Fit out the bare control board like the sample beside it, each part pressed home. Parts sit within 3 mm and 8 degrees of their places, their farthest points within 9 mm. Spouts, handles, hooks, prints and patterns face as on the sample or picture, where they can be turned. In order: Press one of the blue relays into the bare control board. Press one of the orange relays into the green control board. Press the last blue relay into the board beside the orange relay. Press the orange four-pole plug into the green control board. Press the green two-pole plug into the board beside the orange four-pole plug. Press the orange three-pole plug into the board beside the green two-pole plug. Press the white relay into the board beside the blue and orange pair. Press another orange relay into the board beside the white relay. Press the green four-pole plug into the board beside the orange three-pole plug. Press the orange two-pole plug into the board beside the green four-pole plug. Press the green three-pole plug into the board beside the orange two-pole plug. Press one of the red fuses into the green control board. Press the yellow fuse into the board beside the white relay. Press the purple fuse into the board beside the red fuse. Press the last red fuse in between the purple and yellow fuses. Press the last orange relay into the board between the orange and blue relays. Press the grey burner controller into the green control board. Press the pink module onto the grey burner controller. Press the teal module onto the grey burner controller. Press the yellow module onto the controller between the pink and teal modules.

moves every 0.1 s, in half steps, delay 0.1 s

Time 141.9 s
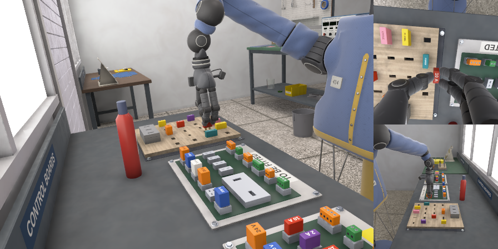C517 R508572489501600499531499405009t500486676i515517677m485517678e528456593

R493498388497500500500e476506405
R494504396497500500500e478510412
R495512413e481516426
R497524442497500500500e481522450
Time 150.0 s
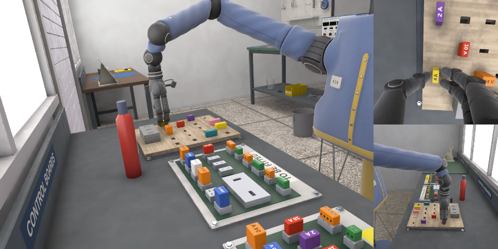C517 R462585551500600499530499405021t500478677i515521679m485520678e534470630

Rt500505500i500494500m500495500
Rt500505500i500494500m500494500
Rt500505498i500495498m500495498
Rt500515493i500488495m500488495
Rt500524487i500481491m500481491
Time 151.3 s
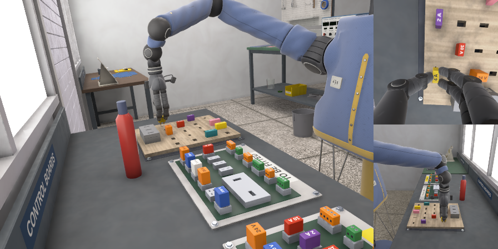C517 R462579551500600499530499405009t500484676i515515678m485515678e536467629

R515458469501470498500
R528466442501452498500e497470462
R539478415500438500500e493470451
R547492404500432500500e489474446
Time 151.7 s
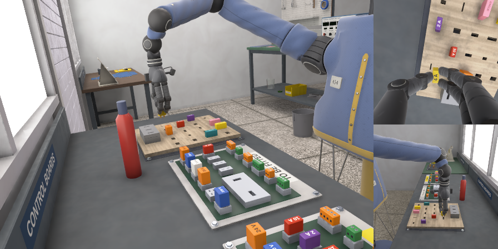C517 R465571545500600499548499412009t500484676i515515678m485515678e537462625

R548498399500430500500e485478441
R550498401498430499500e485480438
R549498398498430499500e486482436
R550498401498432499500e486482432
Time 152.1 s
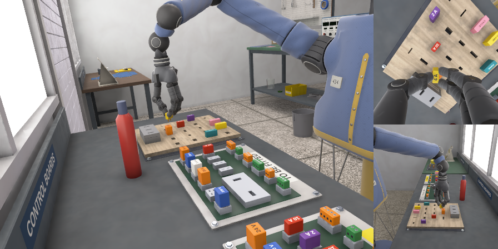C517 R474570525501600500584499446009t500484676i515515678m485515678e535455612

R547498401498432499500e489482429
R547498401498430499500e489482424
R548498399500430497500e492482421
R551496399500432497500e494482418
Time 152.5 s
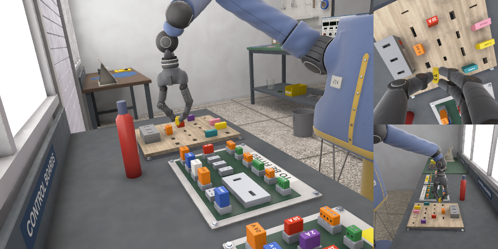C517 R483570504502600500600498494009t500484676i515515678m485515678e533450596

R550498401498432499500e498484418
R548498399498430499500e501484415
R548496399500430500500e503484412
R548496399500432500500e507484410
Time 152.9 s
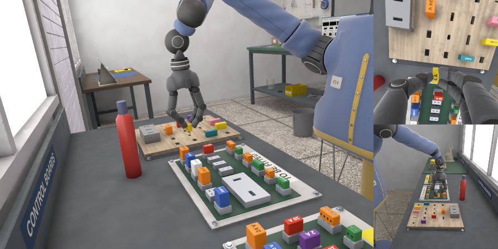C517 R493571483502600502590497543009t500484676i515515678m485515678e534445578

R548498399498432499500e512484409
R548498399498430499500
R550498401498430499500
R550500401500432500500
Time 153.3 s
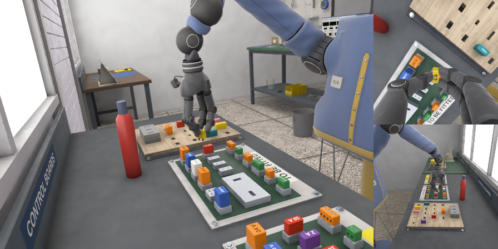C517 R503570462502600503558496581009t500484676i515515678m485515678e537441557

R548498399500430500500
R546504406500430500500e531492407
R542516415500430500500e529496413
R531530438500436500500e520504433
